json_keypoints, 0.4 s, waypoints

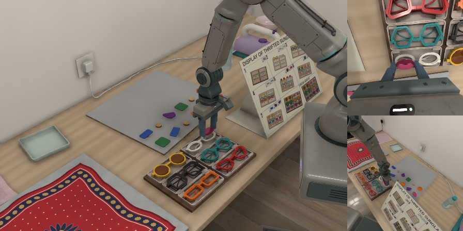R 476 -101 838, -1 0 -100, 46 89 0, 50. Base. Camera 284 1004 1719, 22 -78 -59, -97 -26 -2
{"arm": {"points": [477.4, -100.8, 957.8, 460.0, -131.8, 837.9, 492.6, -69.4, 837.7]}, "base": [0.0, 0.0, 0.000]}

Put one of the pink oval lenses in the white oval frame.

{"arm": {"points": [477.3, -100.8, 955.7, 462.4, -127.4, 835.7, 490.3, -73.8, 835.6]}}
